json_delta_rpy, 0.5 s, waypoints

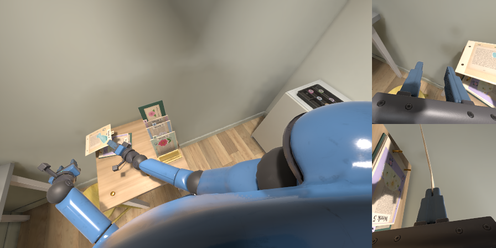R 564 244 918, 78 62 -8, -9 25 96, 2. L 499 442 939, 76 32 -56, 35 -94 -5, 42. Base. Camera 96 -25 1620, 52 -20 -83, -36 -93 0

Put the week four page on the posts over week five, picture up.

{"right": {"position": {"x": -18.1, "y": -41.3, "z": -44.0}, "rotation": {"roll": 5.7, "pitch": 3.4, "yaw": -6.8}, "grip": 0.00}, "left": {"position": {"x": 0.1, "y": 0.0, "z": -0.1}}, "base": {"forward": 0.1, "left": -0.1, "turn_left": 0.0}}
